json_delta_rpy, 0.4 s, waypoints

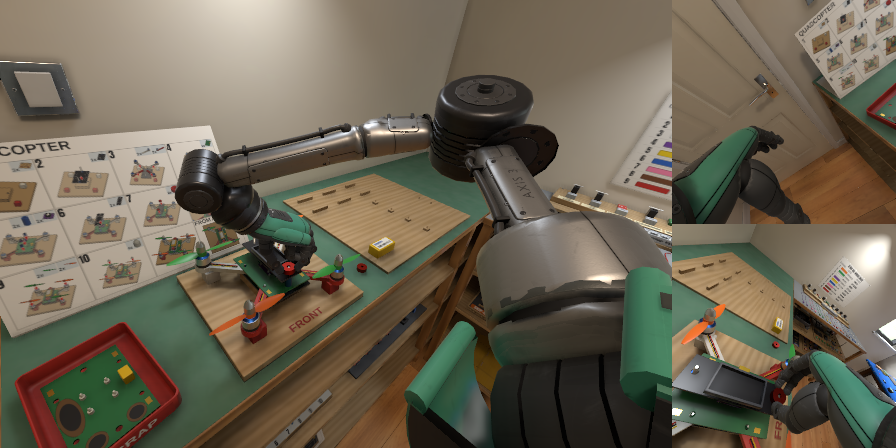R 437 -305 969, -2 -8 -100, -24 -97 8, 17, tips 15 30 124, 24 63 125, 6 61 125, -10 43 56, -22 42 51. L 432 286 1086, 1 0 -100, -100 1 -1, 96, tips 15 12 123, 21 -106 124, 4 -106 125, -13 -107 122, -28 -104 102. Base. Head -46 26. Camera 128 -66 1302, 56 -64 -52, -71 -70 10

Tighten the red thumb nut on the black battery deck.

{"right": {"position": {"x": 1.1, "y": -0.9, "z": 3.5}, "rotation": {"roll": 0.5, "pitch": 0.2, "yaw": 47.1}, "grip": 0.23, "thumb": {"thumb_x": -1.1, "thumb_y": -3.2, "thumb_z": -0.2}, "index": {"index_x": 0.0, "index_y": 2.8, "index_z": -0.5}, "middle": {"middle_x": 0.5, "middle_y": 3.8, "middle_z": -0.2}, "ring": {"ring_x": -0.2, "ring_y": 0.3, "ring_z": -0.1}, "little": {"little_x": 0.4, "little_y": 0.0, "little_z": -0.1}}, "left": {"position": {"x": -1.0, "y": 0.2, "z": 0.4}, "rotation": {"roll": -0.2, "pitch": 0.7, "yaw": 0.4}}, "base": {"forward": 0.2, "left": 0.1, "turn_left": 0.0}, "head": {"pan": 0.1, "tilt": 0.0}}
